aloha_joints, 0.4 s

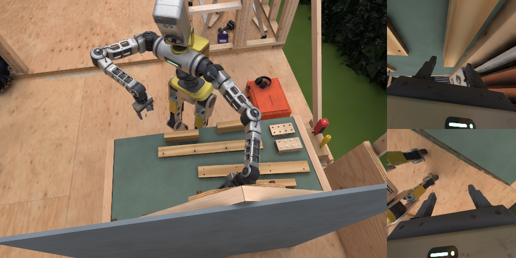R joints 98 25 -104 116 92 -78 7, 343 -47 130, 0 0 -100, 99 -11 0, 78. L joints 37 71 -30 52 109 -68 95, 491 575 108, 55 -33 -77, 71 68 21, 70. Torso joints 471. Base. Camera 829 715 1317, -40 -34 -85, -59 80 -4
[0.644, 1.234, -0.526, 0.916, 1.896, -1.183, 1.659, 0.64, 1.713, 0.429, -1.807, 2.031, 1.609, -1.358, 0.117, 0.70, 0.471, 0.000, 0.000, 0.000]

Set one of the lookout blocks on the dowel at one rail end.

[0.668, 1.174, -0.532, 0.822, 1.871, -1.183, 1.595, 0.64, 1.713, 0.429, -1.807, 2.030, 1.609, -1.358, 0.117, 0.70, 0.471, 0.000, 0.000, 0.000]
